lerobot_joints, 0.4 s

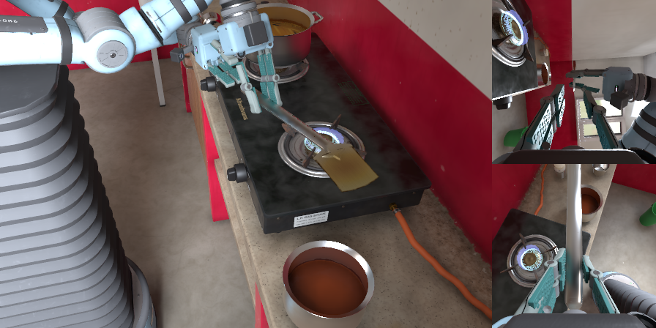R joints 66 -17 48 -38 -109 71, 567 -184 266, 16 -46 -87, -95 -32 0, 25. L joints 37 -5 57 87 -73 1, 536 -49 259, 25 -97 4, -6 2 100, 33. Torso joints 390. Camera 380 -860 739, 16 73 -67, 97 -23 -1
{"right_j1.pos": 66.3, "right_j2.pos": -16.5, "right_j3.pos": 48.4, "right_j4.pos": -37.9, "right_j5.pos": -108.9, "right_j6.pos": 71.4, "right_grip.pos": 21, "left_j1.pos": 36.7, "left_j2.pos": -4.9, "left_j3.pos": 57.4, "left_j4.pos": 87.0, "left_j5.pos": -72.5, "left_j6.pos": 0.6, "left_grip.pos": 28, "t1.pos": 389.9}

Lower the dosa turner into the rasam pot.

{"right_j1.pos": 71.2, "right_j2.pos": -16.6, "right_j3.pos": 39.3, "right_j4.pos": -35.6, "right_j5.pos": -107.3, "right_j6.pos": 77.9, "right_grip.pos": 0, "left_j1.pos": 35.4, "left_j2.pos": -5.2, "left_j3.pos": 56.3, "left_j4.pos": 91.0, "left_j5.pos": -71.2, "left_j6.pos": -0.3, "left_grip.pos": 28, "t1.pos": 389.9}
